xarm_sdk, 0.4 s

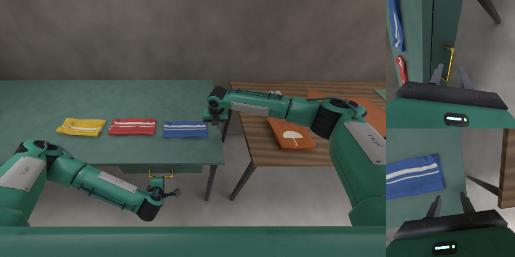R 645 -103 895, 8 -1 -100, -1 -100 1, 47. L 415 148 766, 70 -1 -71, -71 1 -70, 38. Base. Head 0 50. Camera 130 0 1504, 64 0 -77, 0 -100 0
right.set_servo_cartesian([645.4, -102.9, 894.9, 179.5, -4.6, -0.3])
right.set_gripper_position(364)
left.set_servo_cartesian([414.8, 148.0, 766.1, -135.2, -0.1, -90.8])
left.set_gripper_position(293)
base.move(0.0, 0.0, 0.0)
head.move(-0.1, 50.0)

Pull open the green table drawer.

right.set_servo_cartesian([647.4, -101.1, 895.2, 179.6, -5.5, -0.3])
left.set_servo_cartesian([417.6, 148.1, 761.8, -135.0, -0.1, -91.0])
base.move(0.2, 0.1, 0.0)
head.move(-0.1, 50.1)
